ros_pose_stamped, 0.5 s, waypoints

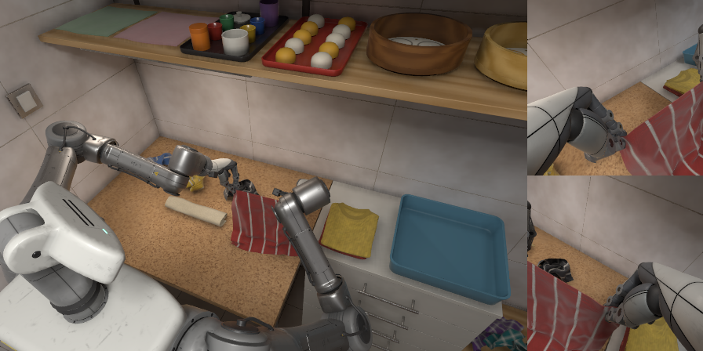R 610 -154 1019, 0 25 -97, 99 12 4, 0, tips 18 45 135, 28 54 136, 8 53 136, -11 46 60. L 610 65 1019, 1 -25 -97, -99 13 -4, 0, tips 17 -41 134, 26 -51 135, 8 -51 135, -11 -47 60. Base. Camera -28 -374 1806, 64 33 -69, 41 -91 -5
right_pose: {position: {x: 0.6098, y: -0.1540, z: 1.0191}, orientation: {x: -0.657, y: -0.743, z: -0.098, w: 0.083}}
right_gripper: {position: 0.0000}
right_thumb: {thumb_x: 0.0175, thumb_y: 0.0450, thumb_z: 0.1353}
right_index: {index_x: 0.0278, index_y: 0.0542, index_z: 0.1358}
right_middle: {middle_x: 0.0077, middle_y: 0.0530, middle_z: 0.1357}
right_ring: {ring_x: -0.0108, ring_y: 0.0463, ring_z: 0.0605}
left_pose: {position: {x: 0.6100, y: 0.0646, z: 1.0192}, orientation: {x: 0.654, y: -0.746, z: 0.097, w: 0.081}}
left_gripper: {position: 0.0000}
left_thumb: {thumb_x: 0.0169, thumb_y: -0.0408, thumb_z: 0.1344}
left_index: {index_x: 0.0256, index_y: -0.0514, index_z: 0.1349}
left_middle: {middle_x: 0.0082, middle_y: -0.0514, middle_z: 0.1353}
left_ring: {ring_x: -0.0107, ring_y: -0.0467, ring_z: 0.0604}
base: {forward: 0.0000, left: 0.0000, turn_left: 0.000}

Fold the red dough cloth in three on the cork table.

right_pose: {position: {x: 0.6572, y: -0.1547, z: 0.9870}, orientation: {x: -0.663, y: -0.738, z: -0.070, w: 0.106}}
right_thumb: {thumb_x: 0.0201, thumb_y: 0.0657, thumb_z: 0.1269}
right_index: {index_x: 0.0228, index_y: 0.0434, index_z: 0.1309}
right_middle: {middle_x: 0.0057, middle_y: 0.0439, middle_z: 0.1312}
right_ring: {ring_x: -0.0108, ring_y: 0.0458, ring_z: 0.0604}
left_pose: {position: {x: 0.6580, y: 0.0644, z: 0.9872}, orientation: {x: 0.657, y: -0.744, z: 0.067, w: 0.107}}
left_thumb: {thumb_x: 0.0187, thumb_y: -0.0597, thumb_z: 0.1274}
left_index: {index_x: 0.0225, index_y: -0.0426, index_z: 0.1313}
left_middle: {middle_x: 0.0060, middle_y: -0.0424, middle_z: 0.1303}
left_ring: {ring_x: -0.0107, ring_y: -0.0461, ring_z: 0.0606}
